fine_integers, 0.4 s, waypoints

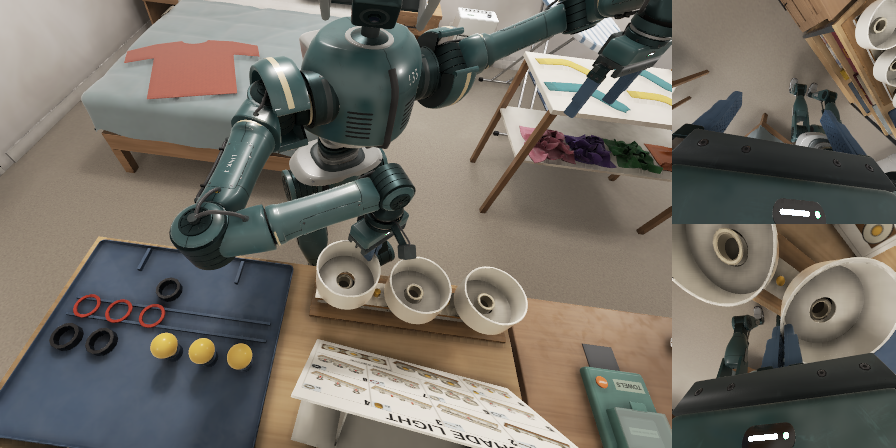R 350 -136 150, 0 -1 -100, 20 -98 1, 4. L 351 331 402, 0 0 -100, 0 -100 0, 110. Base. Camera 609 -397 736, -50 31 -81, 45 89 7
35020,-13624,15044,31148,3081,38,390,35080,33148,40154,31413,18,3,11000,0,0,0

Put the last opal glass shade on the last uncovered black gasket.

34746,-13687,14151,31079,3076,56,24,35047,33157,40123,31409,20,2,11000,-2,1,0
